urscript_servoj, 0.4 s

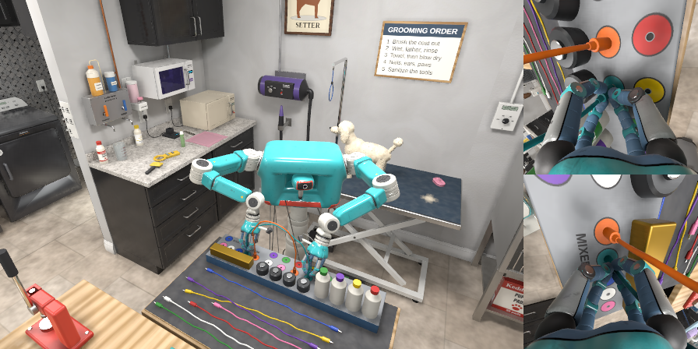R joints 90 61 -88 118 73 -78 146, 469 -229 988, 34 -13 -93, 35 -90 25, 1, tips 0 -3 122, 10 0 123, 0 11 123, -6 0 122. L joints 96 36 -96 86 -98 45 -91, 578 39 979, 41 -30 -86, -90 -28 -34, 5, tips 0 4 122, 15 0 122, 0 -14 122, -5 0 123. Torso joints 468. Base. Camera 1487 -53 1923, -87 -9 -48, -10 99 -1
servoj([1.5761, 1.0576, -1.5398, 2.0552, 1.2747, -1.3581, 2.5525]) # right
rq_move(253) # right
set_thumb([0.000, -0.003, 0.122]) # right
set_index([0.010, 0.000, 0.123]) # right
set_middle([0.000, 0.011, 0.123]) # right
set_ring([-0.006, 0.000, 0.122]) # right
servoj([1.6777, 0.6341, -1.6704, 1.4962, -1.7126, 0.7890, -1.5850]) # left
rq_move(246) # left
set_thumb([0.000, 0.004, 0.122]) # left
set_index([0.015, 0.000, 0.122]) # left
set_middle([0.000, -0.014, 0.122]) # left
set_ring([-0.005, 0.000, 0.123]) # left
set_torso([0.468])
set_base([0.000, 0.000, 0.0000])

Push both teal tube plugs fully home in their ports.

servoj([1.5713, 1.0560, -1.5430, 2.0522, 1.2715, -1.3536, 2.5503]) # right
rq_move(255) # right
set_thumb([0.000, 0.016, 0.107]) # right
set_index([-0.020, 0.000, 0.100]) # right
set_middle([0.000, -0.020, 0.100]) # right
set_ring([0.022, 0.000, 0.100]) # right
servoj([1.6877, 0.6255, -1.6850, 1.5067, -1.7534, 0.7934, -1.5497]) # left
rq_move(255) # left
set_thumb([0.000, -0.025, 0.094]) # left
set_index([-0.026, 0.000, 0.082]) # left
set_middle([0.000, 0.026, 0.081]) # left
set_ring([0.035, 0.000, 0.074]) # left
set_base([0.000, 0.000, -0.0001])
